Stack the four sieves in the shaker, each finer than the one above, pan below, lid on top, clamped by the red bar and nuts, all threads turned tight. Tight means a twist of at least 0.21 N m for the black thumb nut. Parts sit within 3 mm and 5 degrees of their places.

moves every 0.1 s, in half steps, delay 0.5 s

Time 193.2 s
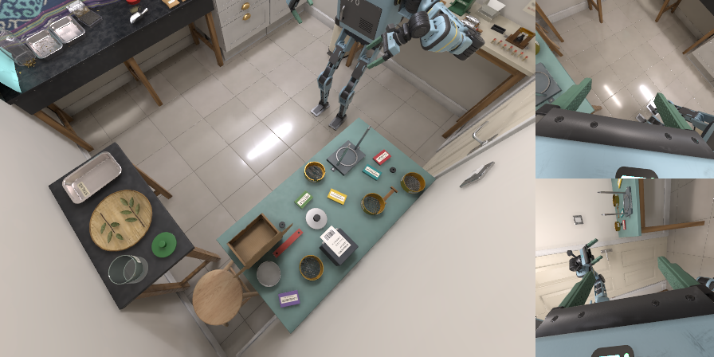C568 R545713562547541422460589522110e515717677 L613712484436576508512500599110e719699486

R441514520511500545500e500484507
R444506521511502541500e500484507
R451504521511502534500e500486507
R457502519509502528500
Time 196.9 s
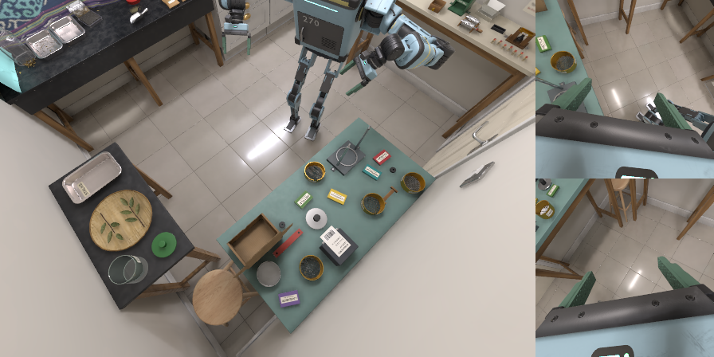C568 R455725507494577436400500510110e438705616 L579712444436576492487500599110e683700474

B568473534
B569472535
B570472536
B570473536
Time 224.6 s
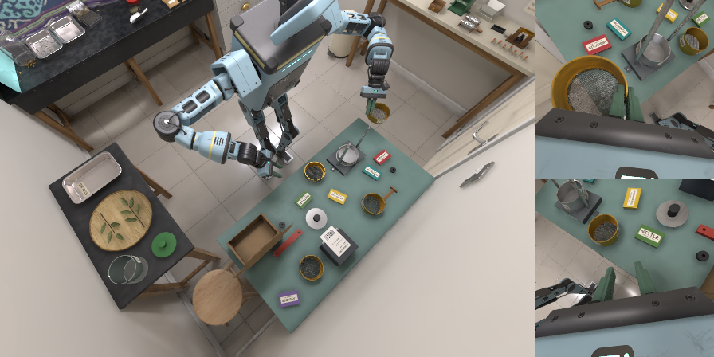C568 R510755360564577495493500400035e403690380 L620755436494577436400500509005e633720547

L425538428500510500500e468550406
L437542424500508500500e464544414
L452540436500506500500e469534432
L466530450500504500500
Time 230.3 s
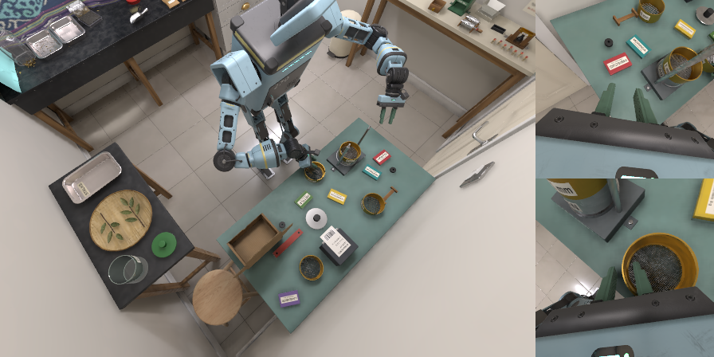C568 R556786384560580501502500400029e447740370 L641755423497576436400500505033e635725534

hold
hold
hold
hold
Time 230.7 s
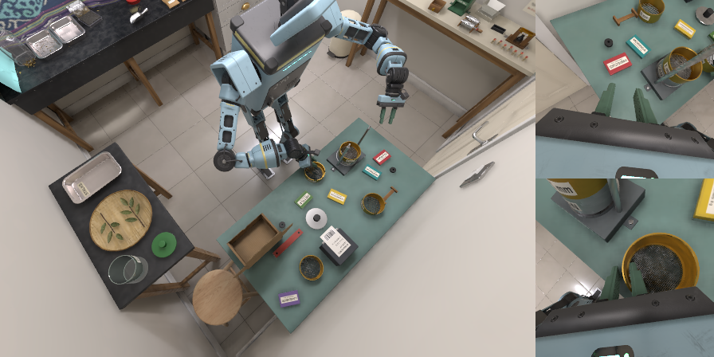C568 R556786384560580501502500400011e447740370 L641755423497576436400500505033e635725534

R500472500
R503444505
R513426520
R522424540500498500500
R534430557500496500500e560496489
R539440568500496500500e573500494
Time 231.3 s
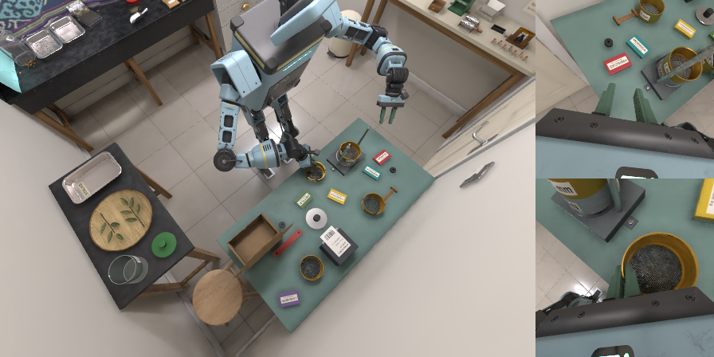C568 R556785384560580501502500400005e448740370 L641755423497576436400500505033e635725534

R540446570500496500500
R541446571499494498500
R547454570
R556464566498496501500
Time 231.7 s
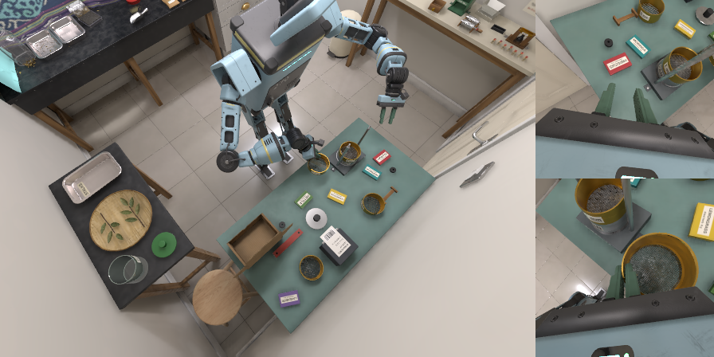C568 R560770390560580502503500400005e452738367 L641755423497576436400500505033e635725534

R570488557500494500500
R573510545500494500500
R561524526
R544524511499498498500
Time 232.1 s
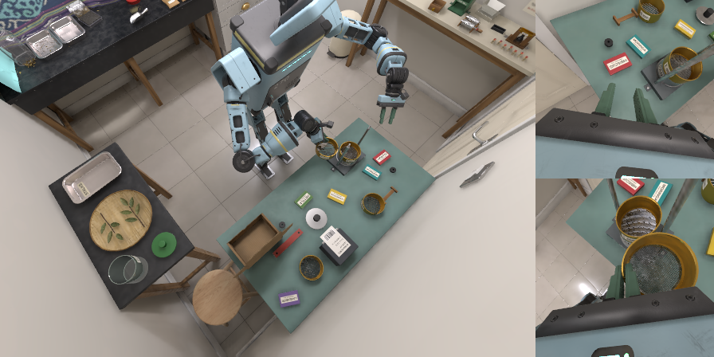C568 R569758405560580504506500400005e470739367 L641755423497577436400500505033e635724534

R525518505
R510508501
hold
R500500500
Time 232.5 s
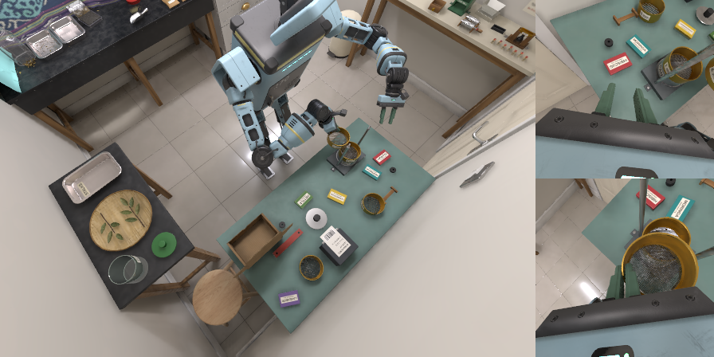C568 R584757417559580506510500400005e489740372 L641755423497577436400500505033e635724534

hold
hold
hold
R517500482
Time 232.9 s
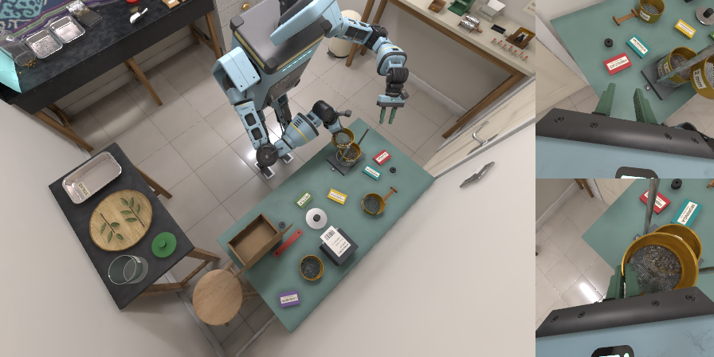C568 R588760418560580506510500401005e494741375 L641755423497576436400500505033e635724534

R533502463
R540500456
R540502456
R531510464
R520518477
R509520489
R502520499
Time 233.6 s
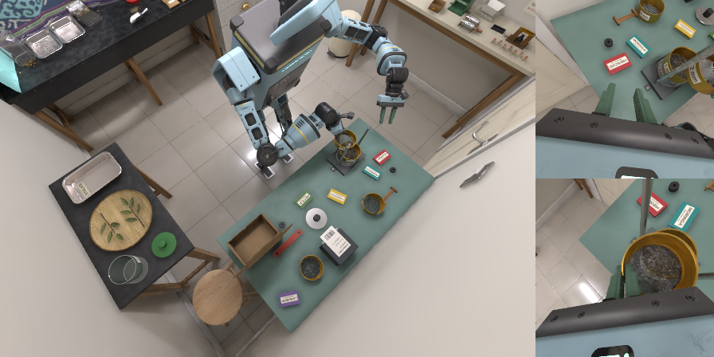C568 R592760414560580506510500401005e495740375 L641755423497576436400500505033e635724534

R498512501
hold
hold
hold
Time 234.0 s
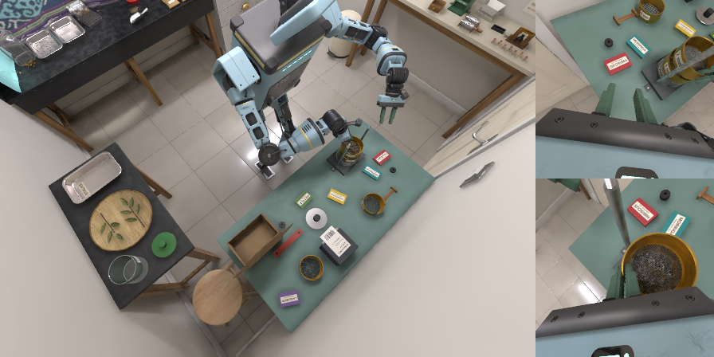C568 R599762406560580506510500401005e497739375 L641755423497576436400500505033e635724534

R500500500500500500523
hold
hold
hold
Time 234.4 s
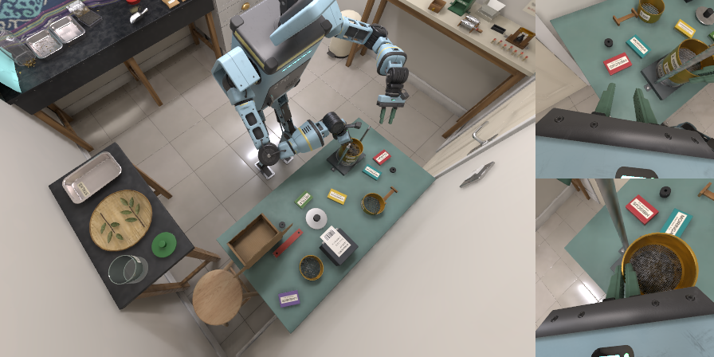C568 R599765406560580506510500401005e496740375 L641755423497576436400500505033e635724534

hold
hold
R492484498 L507484507
R477458498 L519456518
R458444487500502500500 L530428526
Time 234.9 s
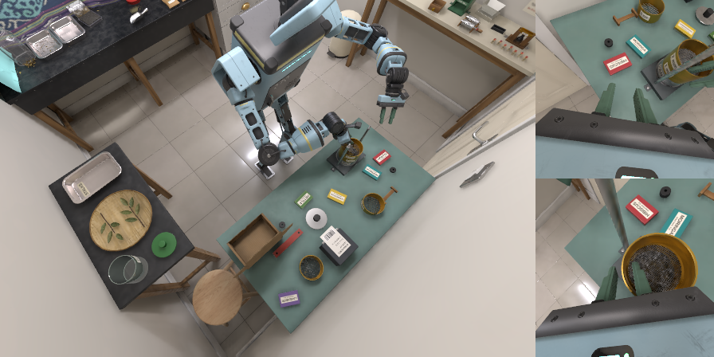C568 R599765406560580506510500401028e496740375 L641755423497576436400500505033e635724534

R438448469500504500500 L534416533
R424466452501506497503e427482460 L538410535
R419488437501508497500 L538410535501502502500
R419502429501510497500 L536416531
R420506428501510497500 L532426526
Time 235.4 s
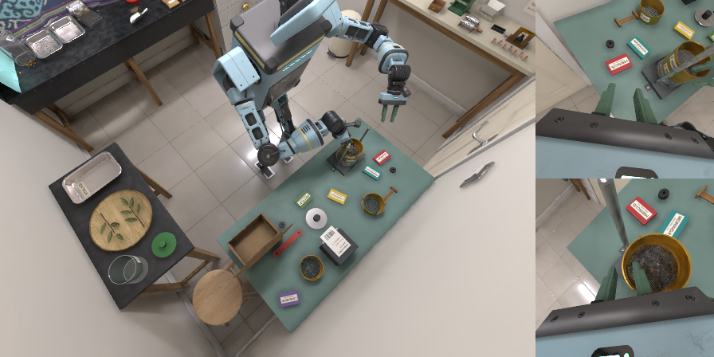C568 R597761406560580506510500401028e495738374 L643751424497576436400500505033e635722535

R419508429501510497503 L522448519
R419506429501510497500 L508476509
R424506433501508497500 L501496502
R434506441501508497500
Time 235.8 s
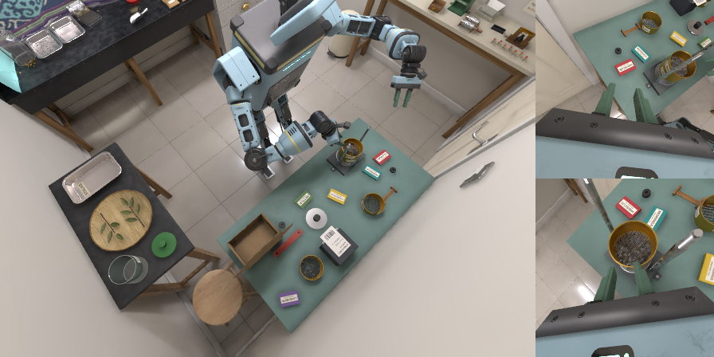C568 R581753396561579503506500400031e480735366 L651732432496576436400500506033e637714538

R453504459
R479502483
hold
R502500499
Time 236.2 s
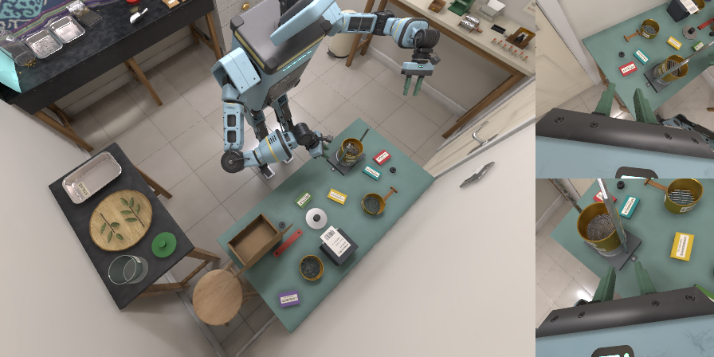C568 R564754381564577499498500400034e456732363 L656720436496577436400500506033e638710539

hold
hold
B502497498
B504493496
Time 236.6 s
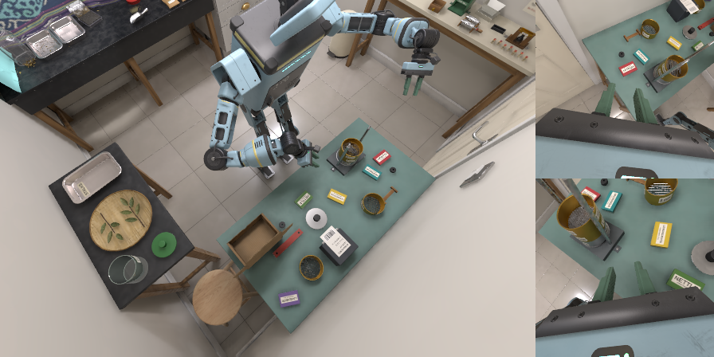C568 R553755372565576497495500400034e443728364 L656720436496577436400500506033e638710539

B505489494
B506486493
B508483491
B510480489
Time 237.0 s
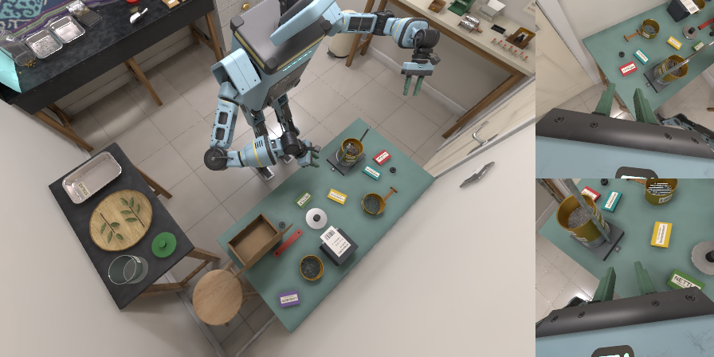C568 R553755372564576497495500400034e443728364 L656720436496577436400500506033e638710539

B511477487
B512474486
B514471484
B515469483
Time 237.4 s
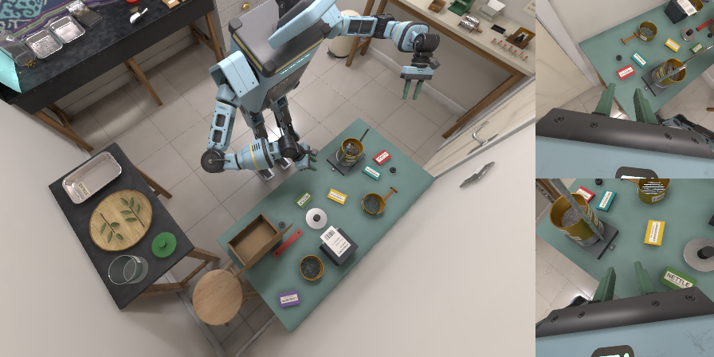C568 R550755366564577495493500400034e439728361 L653720429495577436400500508033e637710532

B515467482
B516466481
B517464480
B518463480
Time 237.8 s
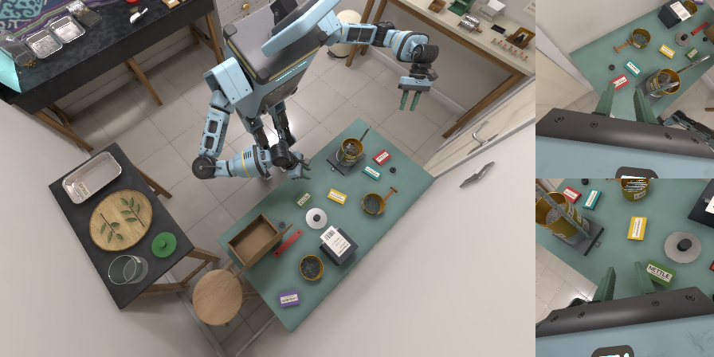C568 R541755355564577493489500401034e430728353 L647720413492577436401500512033e634710517

B518462479
B518461479
B518461479
B518461479
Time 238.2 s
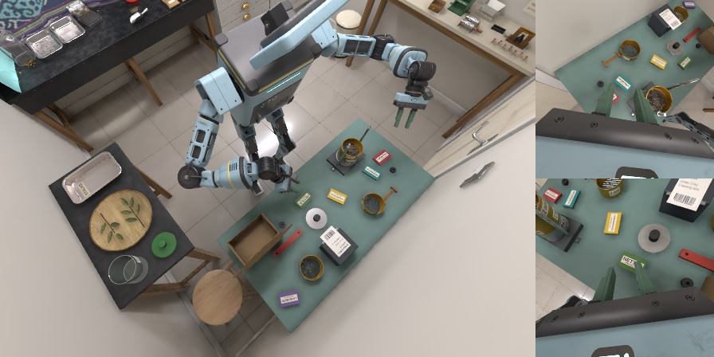C568 R527755339564576489484500401034e416728343 L636720391489577437401500517033e630710495

B518461478
B518462479
B517463480
B516465481
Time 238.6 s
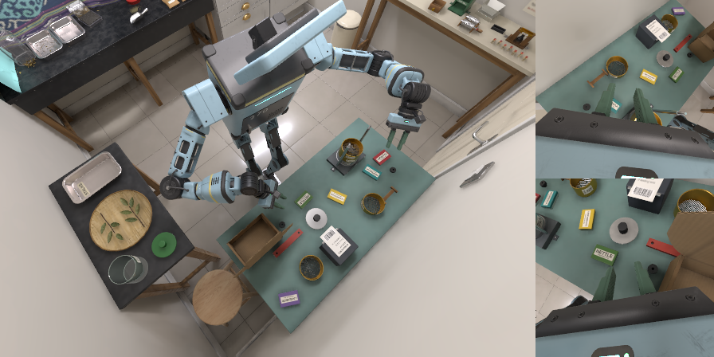C568 R510755320563577485477500403034e400728332 L622720366485577438403500523033e622710470

B516467481
B515468483
B514470484
B513473485
